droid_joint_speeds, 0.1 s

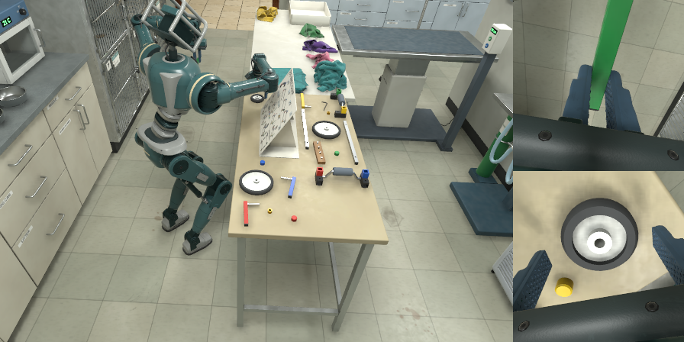R joints 89 16 -93 76 -90 86 -135, 523 -49 864, 0 0 -100, -25 97 0, 100. L joints 136 69 -121 121 -71 92 -88, 360 300 991, 0 0 -100, -69 73 0, 15. Torso joints 321. Base. Camera -769 -1372 1882, 53 54 -66, 73 -68 4

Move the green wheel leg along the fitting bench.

[-0.12, 0.00, -0.06, -0.02, -0.09, -0.12, -0.01, 0.09, 0.00, 0.00, 0.00, 0.00, 0.00, 0.00, 0.00, 1.00, 0.000, 0.000, 0.000, 0.00]
